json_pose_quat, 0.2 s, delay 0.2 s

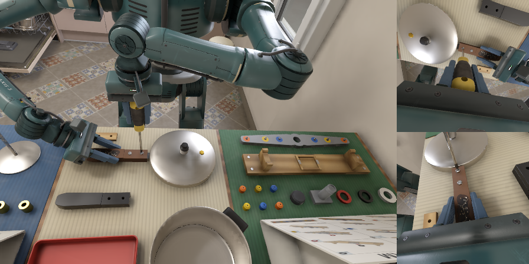R 332 -135 19, 1 81 -59, 100 -1 0, 33. L 332 -57 173, 0 0 -100, 3 -100 0, 32. Base. Camera 725 3 584, -64 16 -75, 8 99 13
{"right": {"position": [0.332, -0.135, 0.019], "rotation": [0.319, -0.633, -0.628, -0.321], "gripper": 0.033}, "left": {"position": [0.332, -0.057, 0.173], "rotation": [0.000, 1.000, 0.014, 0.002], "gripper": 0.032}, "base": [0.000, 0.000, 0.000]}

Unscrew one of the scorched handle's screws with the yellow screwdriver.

{"right": {"gripper": 0.000}, "left": {"position": [0.331, -0.058, 0.173], "rotation": [0.001, 0.885, -0.466, 0.003], "gripper": 0.000}}
